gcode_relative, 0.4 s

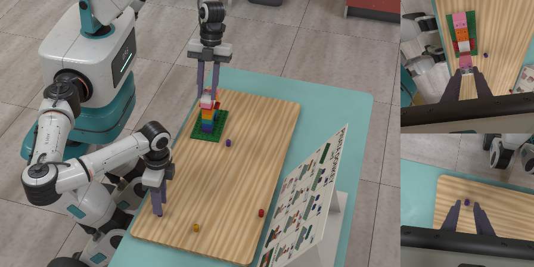R 342 -329 55, 0 0 -100, 0 100 0, 33. L 388 43 175, 0 -28 -96, 100 0 0, 30. Base. Camera 733 -1436 1348, -18 73 -66, 97 24 0

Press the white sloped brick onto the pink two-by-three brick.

T2 G91 G1 X0.0 Y0.0 Z0.0 A0.0 B0.0 C0.0 S40.5
